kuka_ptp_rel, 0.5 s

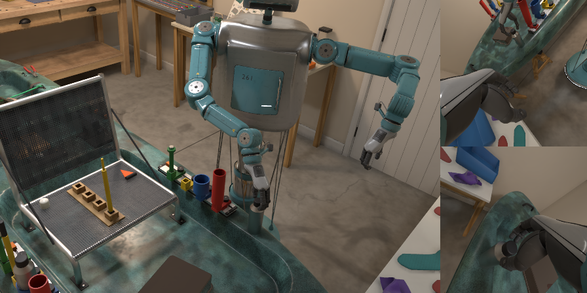R joints 65 -3 -83 57 40 -51 40, 549 90 123, 1 0 -100, 87 49 1, 48, tips 15 15 124, 24 78 125, 7 78 125. L joints 28 87 -30 104 94 -69 -26, 364 459 246, -24 20 -95, -73 61 31, 40, tips 15 -19 124, 24 -74 125, 6 -74 126. Torso joints 466. Base. Camera 1652 123 1066, -82 -14 -55, -21 98 6

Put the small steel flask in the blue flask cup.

R: PTP_REL {A1 -0.04, A2 0.01, A3 -0.12, A4 0.02, A5 -0.05, A6 0.08, A7 0.12}
R: GRIP(36.2)
R: SET_thumb({thumb_x -0.1, thumb_y 6.2, thumb_z 0.0})
R: SET_index({index_x 0.0, index_y -6.3, index_z 0.0})
R: SET_middle({middle_x 0.0, middle_y -6.0, middle_z 0.7})
L: PTP_REL {A1 -0.03, A2 0.05, A3 -0.01, A4 0.04, A5 0.03, A6 0.06, A7 0.01}
L: GRIP(39.7)
